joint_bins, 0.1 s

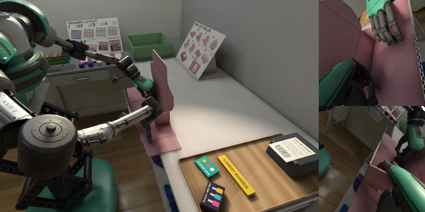R joints 64 50 -82 91 104 -52 -65, 449 -132 787, 1 1 -100, -1 100 1, 96, tips 15 -36 106, 21 129 107, 4 130 108, -12 131 105, -31 125 83. L joints 42 40 -58 102 42 -48 -6, 513 71 807, 23 7 -97, -57 82 -8, 0, tips 16 -36 105, 20 -50 107, 6 -46 61, -10 -44 55, -22 -42 50. Torso joints 269. Base. Camera 364 -720 1346, 20 78 -59, 96 -27 -3

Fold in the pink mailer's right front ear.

128 125 129 122 129 127 125 255 128 128 128 128 128 128 128 128 128 128 128 128 128 128 128 128 128 128 128 128 128 128 0 128 128 128 128 128 128 128 128 128 128 128 128 128 128 128 128 128 128 128
